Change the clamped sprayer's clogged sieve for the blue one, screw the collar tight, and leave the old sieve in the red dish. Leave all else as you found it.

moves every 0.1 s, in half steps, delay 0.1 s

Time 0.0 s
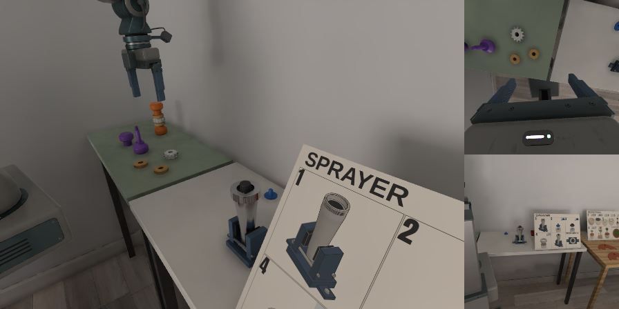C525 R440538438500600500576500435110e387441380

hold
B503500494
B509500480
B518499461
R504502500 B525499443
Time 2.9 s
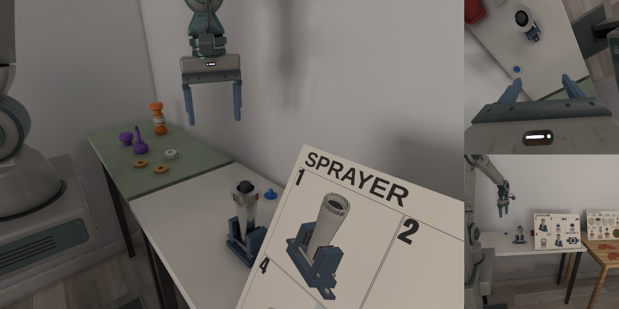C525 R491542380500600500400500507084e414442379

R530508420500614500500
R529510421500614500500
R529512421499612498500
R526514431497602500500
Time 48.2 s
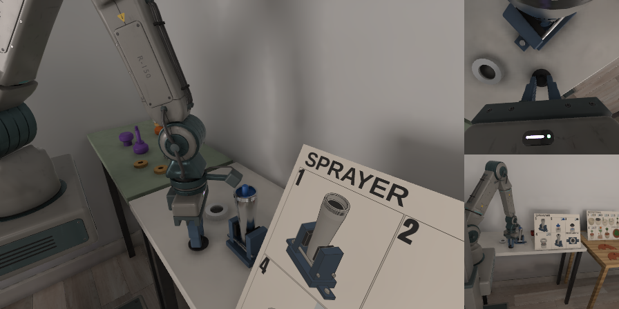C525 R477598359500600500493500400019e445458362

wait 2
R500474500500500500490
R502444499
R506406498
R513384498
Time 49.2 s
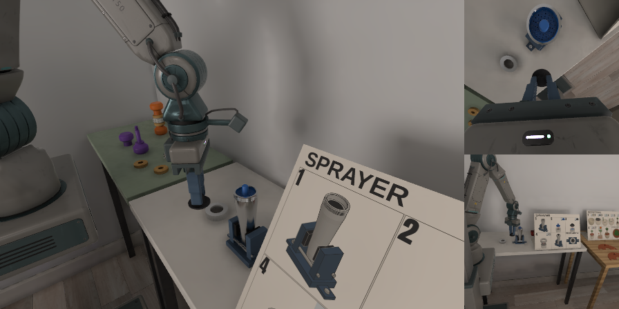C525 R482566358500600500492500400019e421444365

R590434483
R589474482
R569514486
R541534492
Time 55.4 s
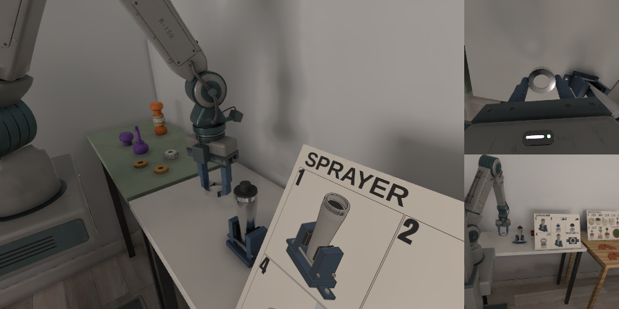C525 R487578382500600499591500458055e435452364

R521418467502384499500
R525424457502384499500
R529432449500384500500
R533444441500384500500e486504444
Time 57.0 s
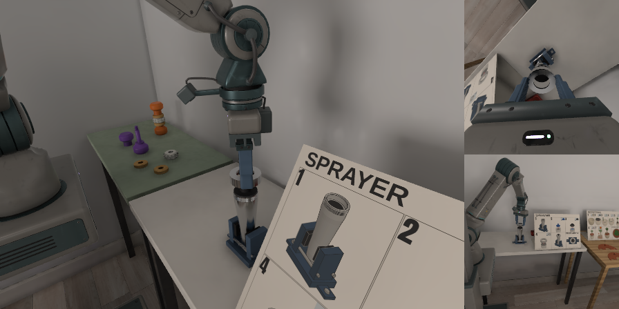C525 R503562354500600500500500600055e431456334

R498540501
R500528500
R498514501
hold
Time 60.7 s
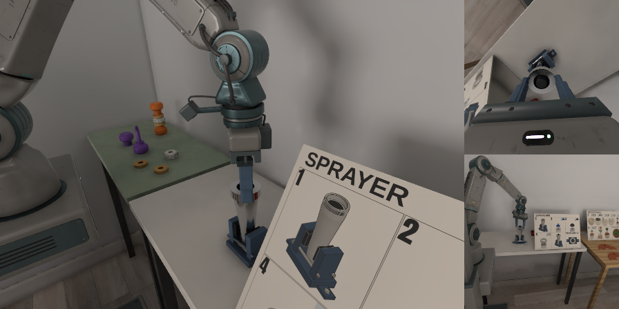C525 R503566354500600500517500598055e440457387

R500502500500506500500
hold
hold
R500502500498498501511
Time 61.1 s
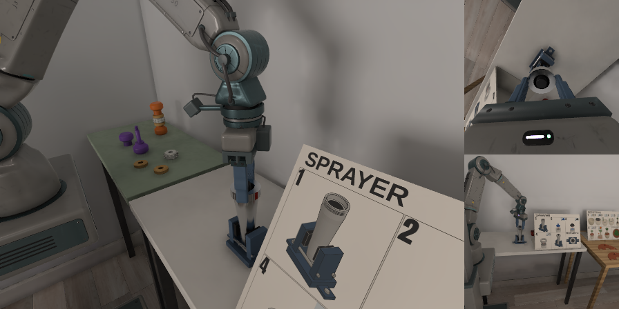C525 R503566354500600500524500597055e440457387

R500502500500490500500
R500502500500450500500
R500500500500406500500
R500500500500380500500
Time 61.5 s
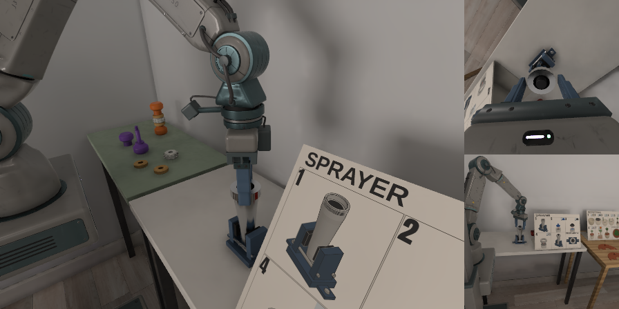C525 R503566354500600500481500598066e440456384

R500500500502376499500
R500500500502376499500
R500498500501376502500
R500500500500374500500
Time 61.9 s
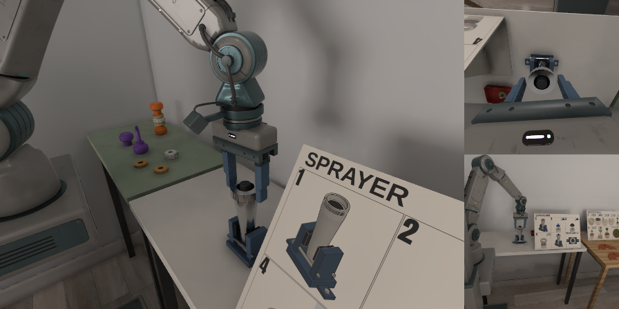C525 R503566354500600500413500549066e438454377

R500500500500376500500
R500500500502376499500
R500500500501376502500
R500500500501376502500e495496459
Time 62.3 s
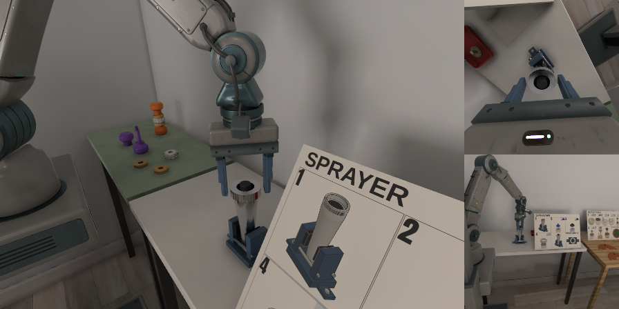C525 R503566354500600500403500475066e437453370

R500500500500376500500
R500500500502376499500
R500500500502376499500
R500500500500376500500
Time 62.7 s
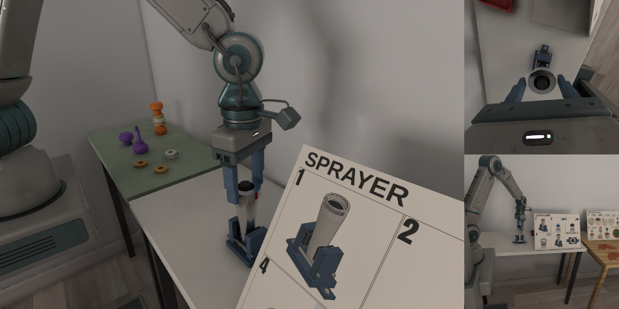C525 R503566354500600500466500406066e436452363

R500500500500376500500
R500500500500374500500
R500500500502376499500
R500500500502376499500
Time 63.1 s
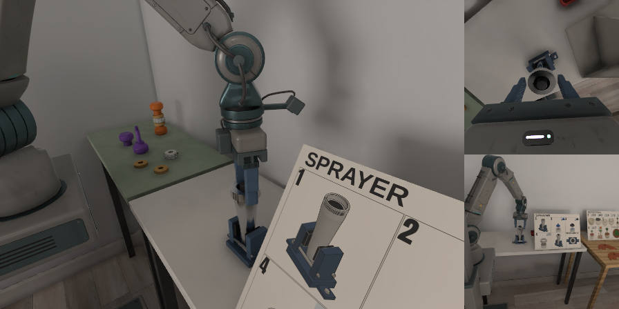C525 R503567354500600500550500413066e435452357

R500500500500376500500
R500500500500376500500
R500500500500376500500
R500500500500376500500
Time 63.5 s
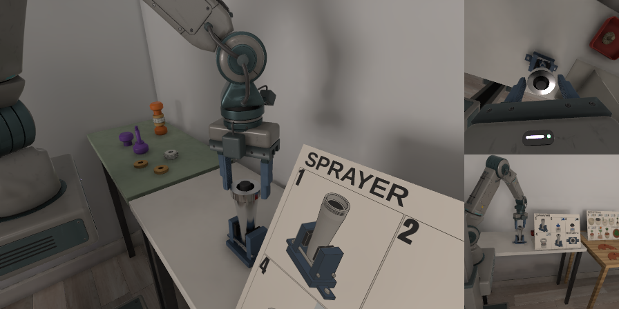C525 R503567354500600500596500471066e435453350

R500500500502374499500
R500500500502376499500
R499500498500376497500e494510455
R500500500500376497500
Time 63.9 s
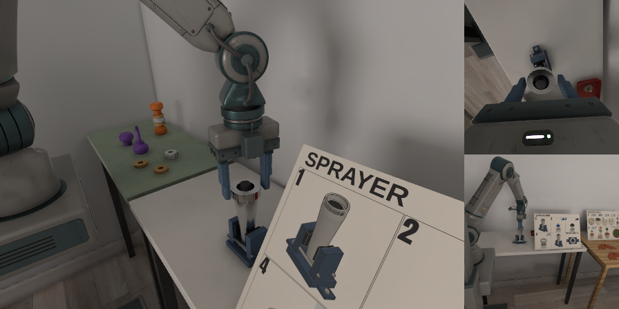C525 R503567354500600500584500555066e434455343

R500498500500376500500
R500500500500376500500
R500500500502384499500
R500500500502424499500
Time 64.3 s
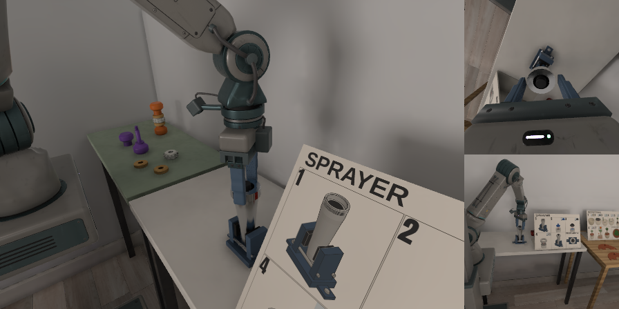C525 R503567354500600500514500599066e434458334

R500498500499468498500
R500500503
R498500501500500500500
hold
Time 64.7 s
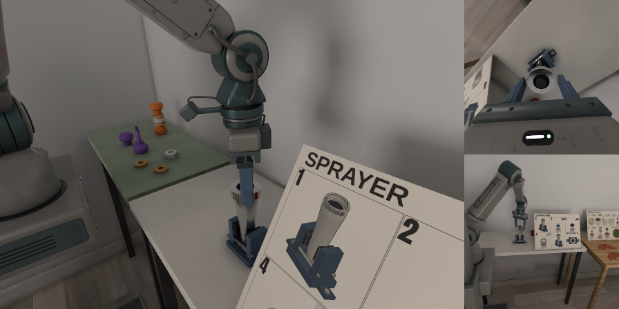C525 R503567354500600500500500600066e434459333

hold
R500500500500502500474
R500500500500512500500
R500500500500550500500
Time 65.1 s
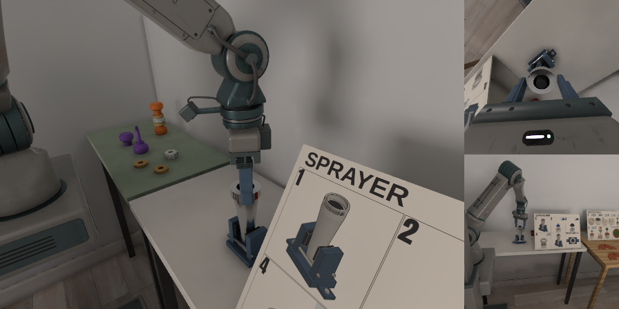C525 R503567354500600500506500600055e434459333

R500500500500594500500
R500502500501618502500
R500502500501624502500
R501502502500624503500
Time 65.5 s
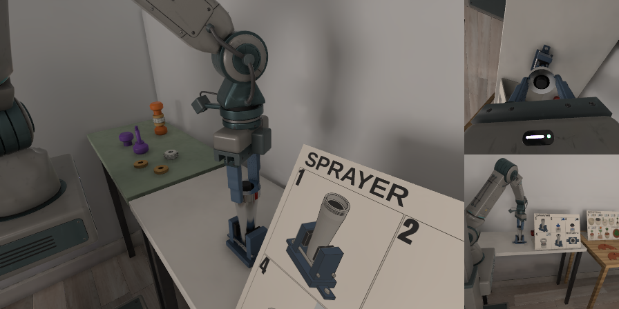C525 R503567354500600500568500573055e434456341

R501502502500626503500
R501502502500624503500
R501502502500624503500
R501502502500624503500e505496531
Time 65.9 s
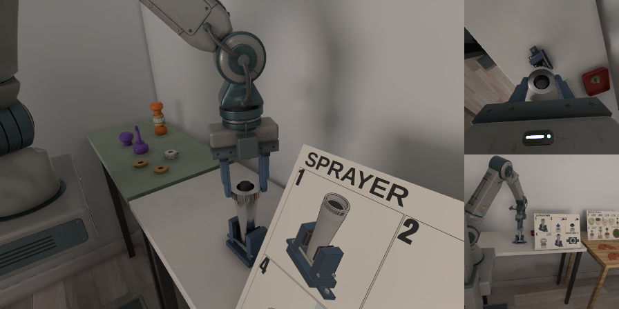C525 R503567354501600500599499484055e434453349

R501502502500626503500
R501502502500624503500
R501502502500624503500
R503502500500624503500
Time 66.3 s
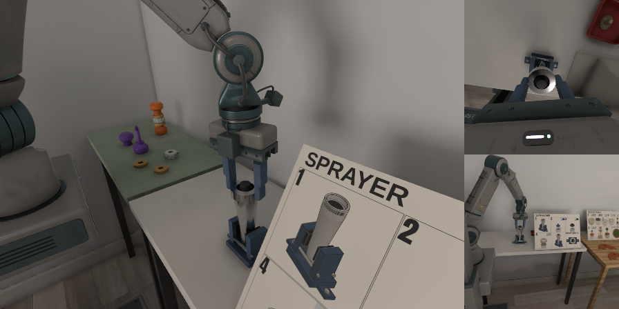C525 R503566354501600499552499414055e435452356

R503502500501626502500
R503502500501624502500
R503502500501624502500
R503502500501624502500
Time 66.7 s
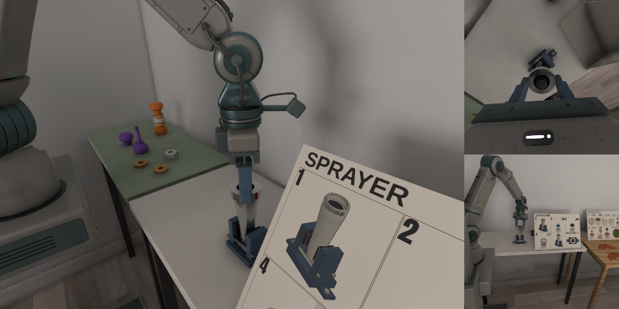C525 R503566354500600499479499402055e436452362

R503502500500626500500e505502524
R503502500500624500500
R503502500500624500500
R502502499500624500500
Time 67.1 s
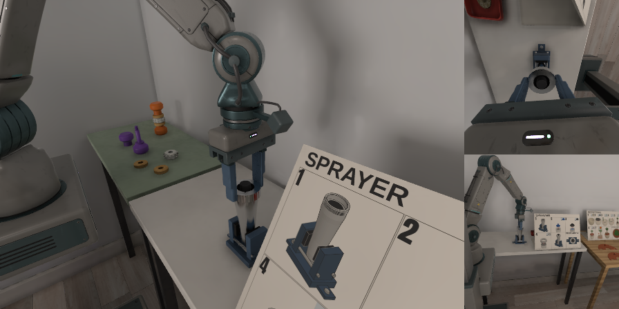C525 R503566354500600500412500453055e437453368

R502502499498624501500
R502502499498624501500
R502502499498626501500
R502502499498626501500
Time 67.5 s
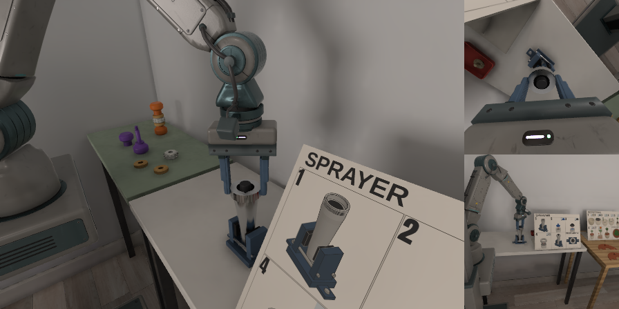C525 R503566354500600501407500537055e438453375

R502502499498624501500
R502502499497624502500e508510534
R502502499498624501500
R500502500498624501500
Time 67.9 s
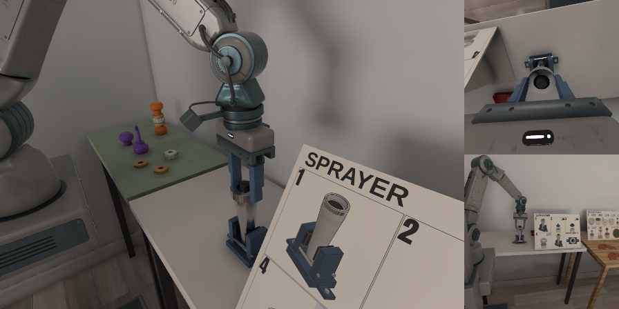C525 R503566354500600500479500598055e439455382

R500502500498616501500
R500502500498578501500
hold
hold
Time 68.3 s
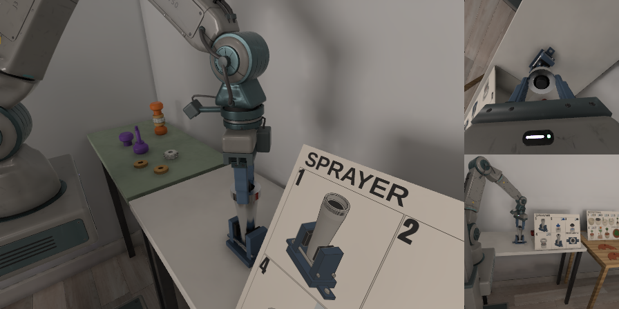C525 R503567354500600501524499597055e440457387

hold
R500502500498498501511
R500502500498490501500
R500502500500450500500
R499500498500406500500
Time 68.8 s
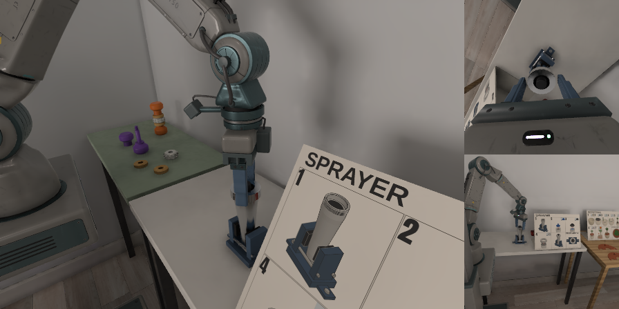C525 R503567354500600500519500598066e440457386

R499498498500380500500
R500498500500376500500
R500500500502376499500
R500500500503376500500
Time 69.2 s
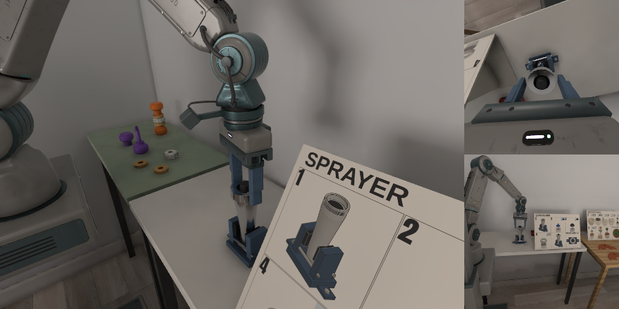C525 R503567354500600500433500574066e439454379

R500500500501376502500
R503500500500376500500
R500500500502376499500
R499500498502376499500
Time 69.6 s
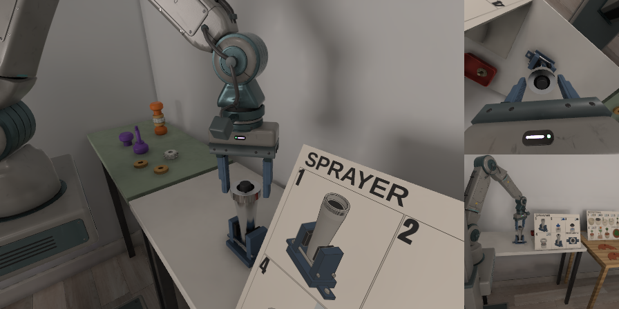C525 R503567354500600500400500497066e438453372

R500500500502374499500
R500500500500374500500
R500500500500376500500
R500500500500376500500e496498461
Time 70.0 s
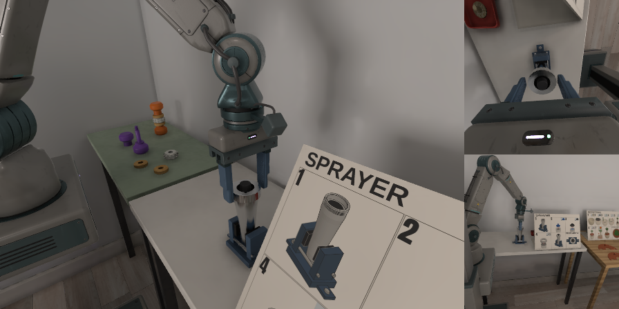C525 R503567354500600500438500422066e437453366

R500500500502376499500
R500500500502376499500
R500500500500376500500
R500500500500376500500
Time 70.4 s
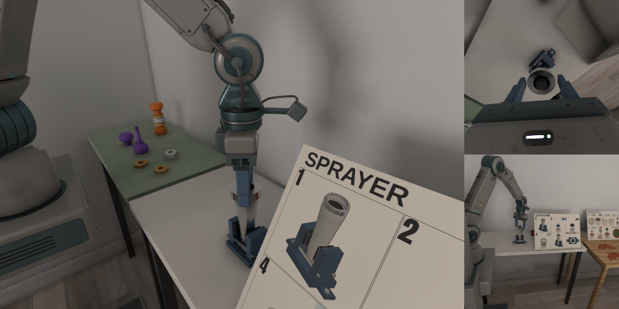C525 R503567354500600500520500402066e436452358

R500500500500376500500
R500500500502376499500
R498500501502376499500
R500500500500376500500
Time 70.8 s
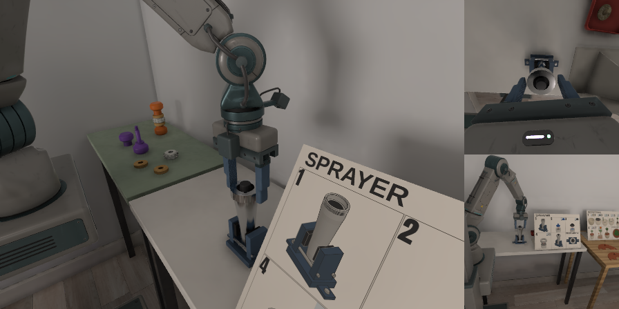C525 R503567354500600500582500442066e435453351

R500500500500376500500
R500500500502376499500
R500500500500376497500
R500500500500376497500
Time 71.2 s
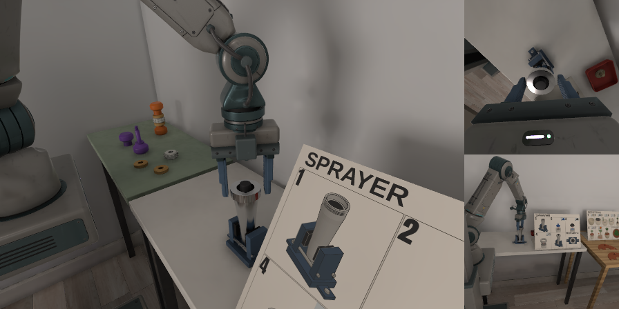C525 R503567354500600500594500535066e435455344

R500498500499376498500
R500498500500376500500
R500500500502376499500e497520450
R500500500502384499500
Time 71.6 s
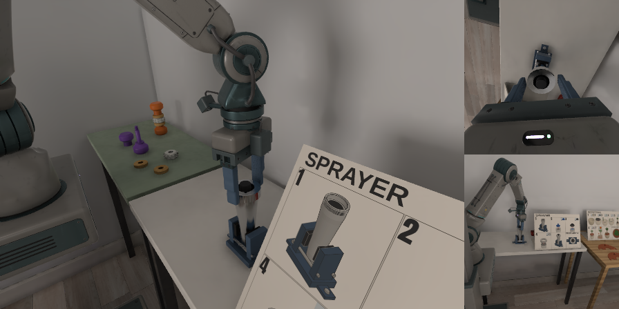C525 R503567354500600500534500594066e434458336

R499500498502424499500
R500500500500468500500
R501500502500494500500
R500500500
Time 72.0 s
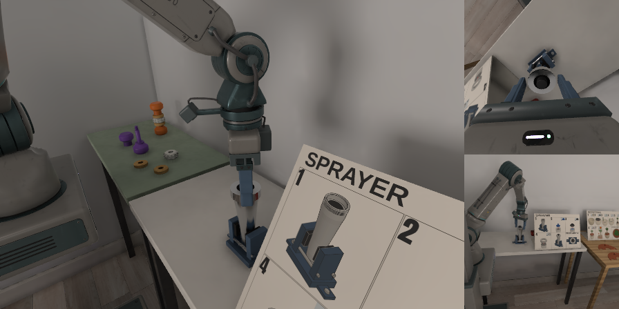C525 R503567354500600500500500600066e434459332

hold
R498500501500502500474
R500500500
R500500500500528500500
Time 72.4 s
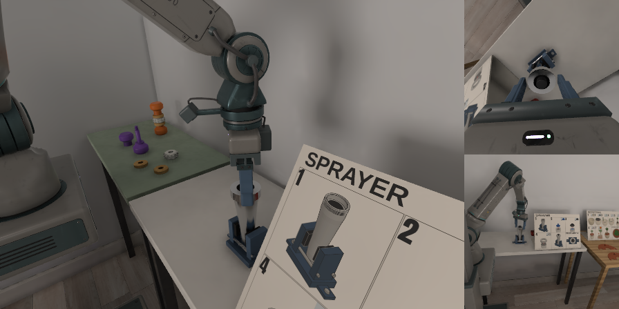C525 R503567354500600500500500600055e434459332

R500500500500570500500
R500500500498604501500
R500500500500616503500
R500500500500620503500
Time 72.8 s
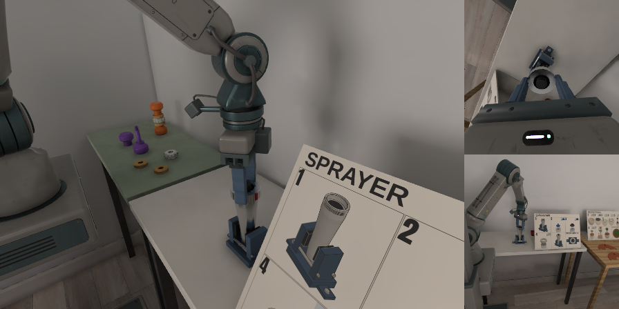C525 R503567354500600500549499587055e434456339

R500502500500620503500
R500502500498618501500
R501502502498618504500
R501502502498618504500
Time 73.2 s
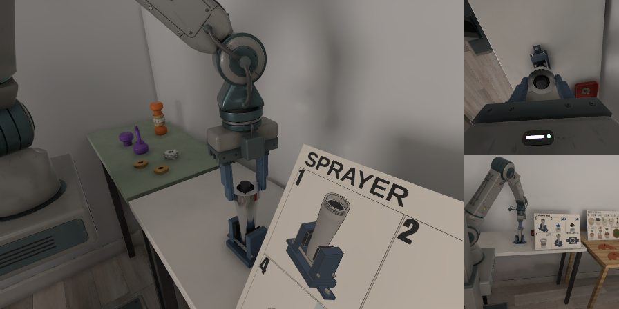C525 R503567354501600501597499522055e434454347

R501500502500620503500
R501500502500620503500e505496526
R501500502500618503500
R501500502501618502500
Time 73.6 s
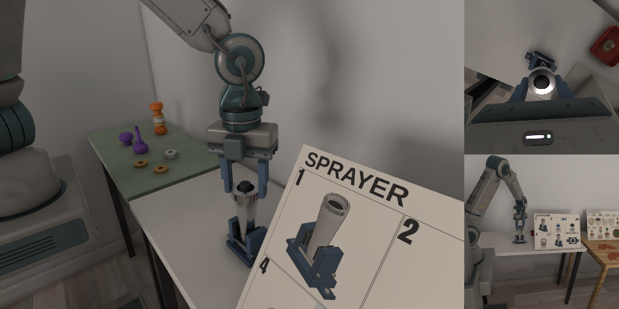C525 R503567354500600500582499443055e435453353

R501500502501618502500
R501500502501618502500
R503500500501618502500
R503500500500620500500
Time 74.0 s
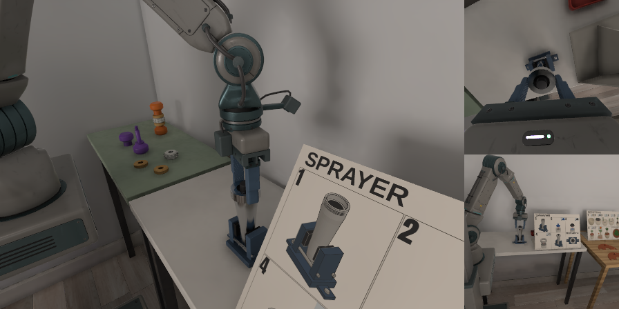C525 R503567354500600500504500400055e436452360

R503500500500620500500
R503500500500620500500
R503500500500618500500
R502500499498618501500
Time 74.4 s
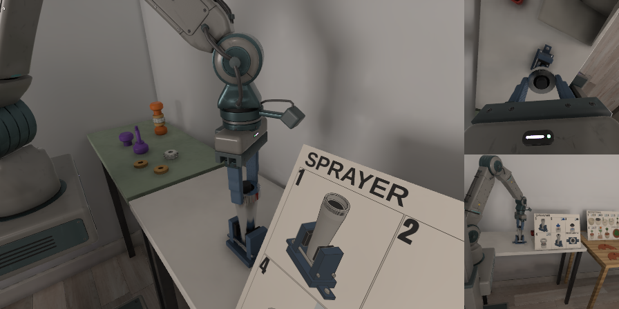C525 R503567354500600500436500423055e437452366

R502500499498618501500e505502526
R502500499498620501500
R502500499498620501500
R502500499498618501500
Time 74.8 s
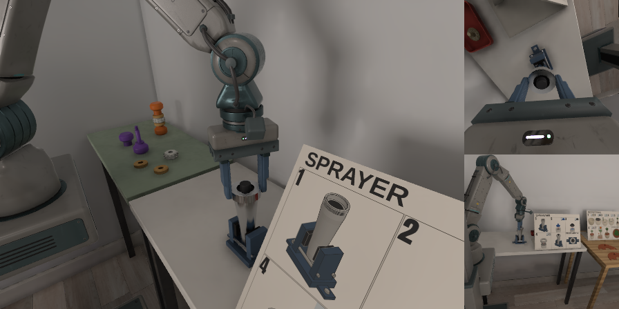C525 R503567354501600501400501495055e438453372

R502500499498618501500
R502500499498618501500
R499500498500618503500
R499500498498602501500
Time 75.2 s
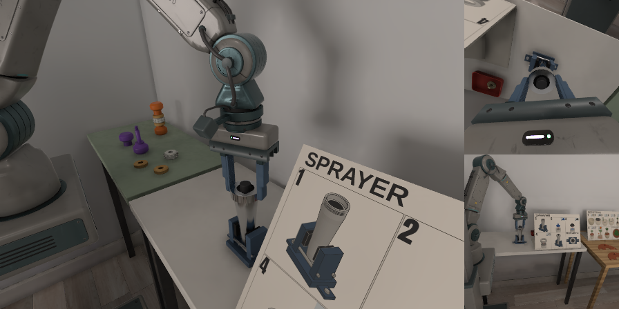C525 R503567354501600500436500577055e439454379

R499500498498570501500e504506515
R499500498500546500500
R500500500500540500500
R500500500500532500500
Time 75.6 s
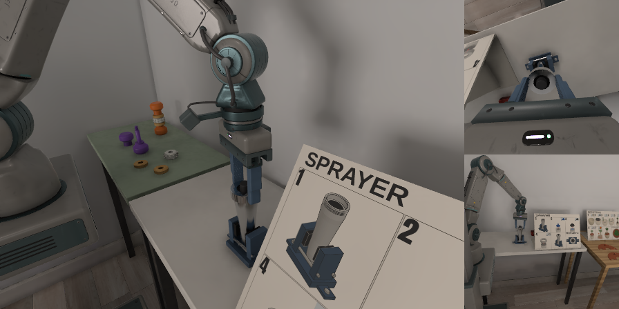C525 R503567354500600500466500594056e439455382

R500500500500518500500
hold
hold
R500500500500514500500
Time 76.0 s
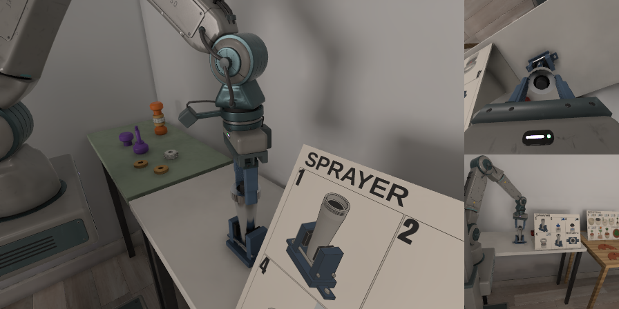C525 R503567354500600500477500597055e439455383

R500500500500524500500
R502500499500522500500
hold
hold
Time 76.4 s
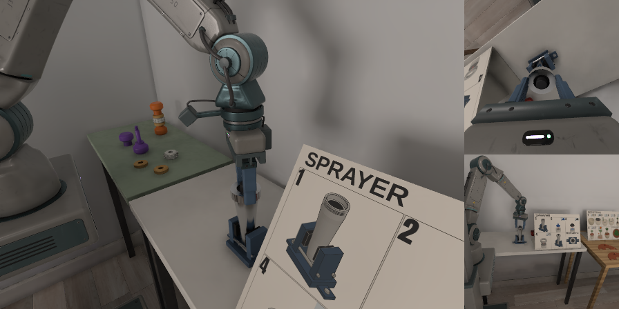C525 R503567354500600500486500599055e440456383

hold
hold
R499500498500506500535
hold
hold
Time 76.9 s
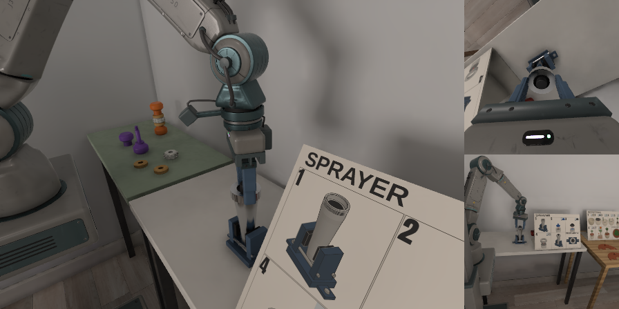C525 R503567354500600500487500599079e440456383

hold
R500492503
R500478500
R498456501
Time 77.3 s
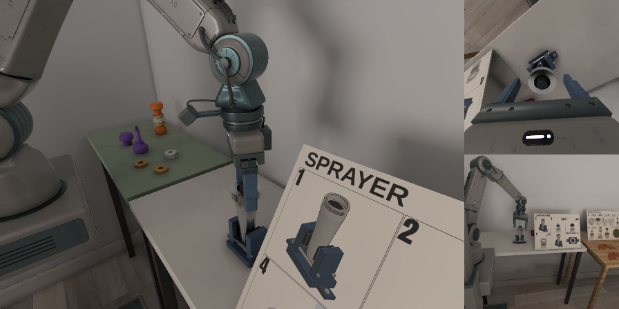C525 R503565354500600500488500599090e439455384

R494434502
R480414503
R459404505
R446410508
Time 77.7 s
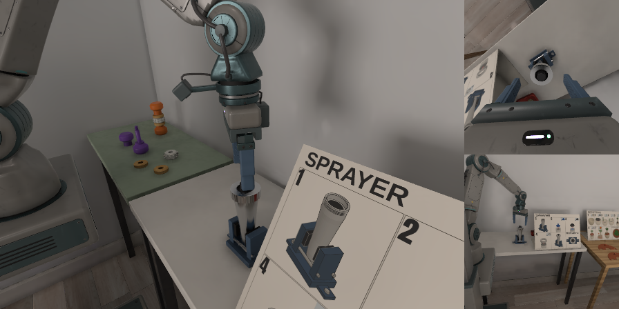C525 R500552354501600500488500599090e427448382

R446430508
R459456505
hold
R496496501
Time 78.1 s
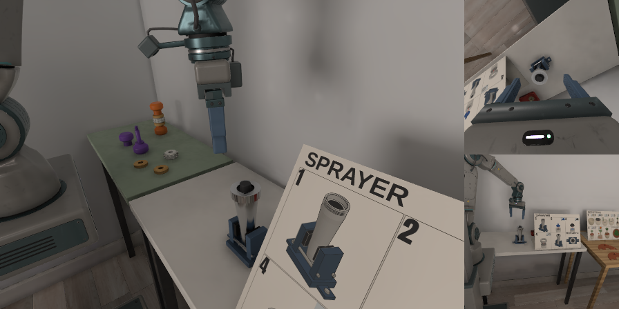C525 R491539356501600501489500599090e415443379

hold
R500500500498500501500
hold
hold
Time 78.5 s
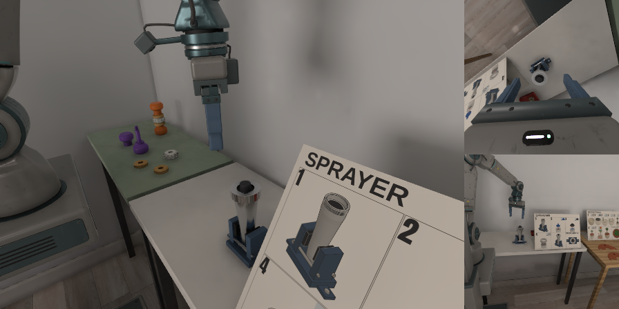C525 R491539356500600500489500599090e415443379

hold
hold
hold
hold
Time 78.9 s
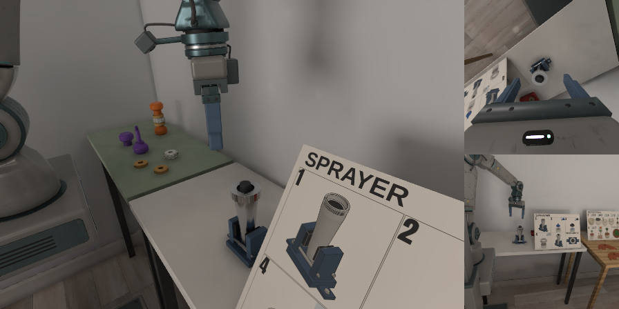C525 R491540356500600500489500599090e415443379

hold
hold
hold
hold
